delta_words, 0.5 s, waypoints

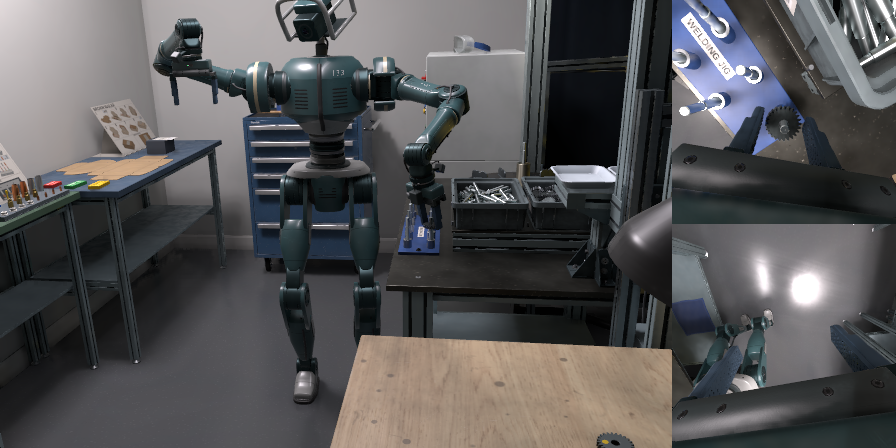R -438 183 1879, 0 100 0, -100 0 6, 110. L 249 525 1629, 20 97 13, 55 0 -84, 49. Base. Camera 1410, -1 30 95, 100 4 0

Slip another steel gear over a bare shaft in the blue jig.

R right 0 L right 3 up 46 away 1 cw 1 B500500500
